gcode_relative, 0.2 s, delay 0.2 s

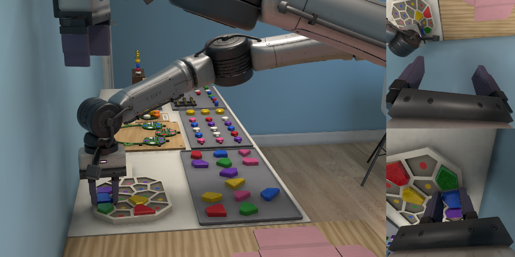R 657 -39 881, 0 0 -100, 95 33 0, 33. L 615 120 1211, 0 0 -100, 0 100 0, 94. Base. Camera 332 907 1345, 13 -94 -31, -99 -14 0

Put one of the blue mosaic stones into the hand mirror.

T1 G91 G1 X0.0 Y0.0 Z0.0 A0.0 B0.0 C0.0 S48.4
